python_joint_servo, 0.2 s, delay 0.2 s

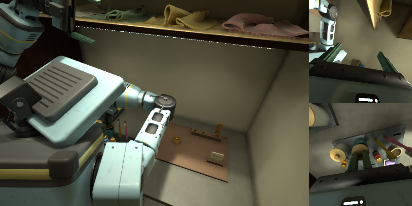R joints 118 27 -86 103 93 -94 98, 472 -84 125, 0 0 -100, -36 -93 0, 14. L joints 143 2 -44 66 -55 72 -102, 355 -129 647, -22 -92 -32, -4 -31 95, 110. Torso joints 414. Base. Camera -203 -317 734, 82 -2 -57, 0 -100 3
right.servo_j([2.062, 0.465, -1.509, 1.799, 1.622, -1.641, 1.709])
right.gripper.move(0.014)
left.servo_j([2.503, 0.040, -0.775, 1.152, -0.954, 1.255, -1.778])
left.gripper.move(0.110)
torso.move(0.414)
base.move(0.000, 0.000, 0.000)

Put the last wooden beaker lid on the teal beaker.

right.servo_j([2.055, 0.467, -1.513, 1.806, 1.614, -1.636, 1.713])
right.gripper.move(0.009)
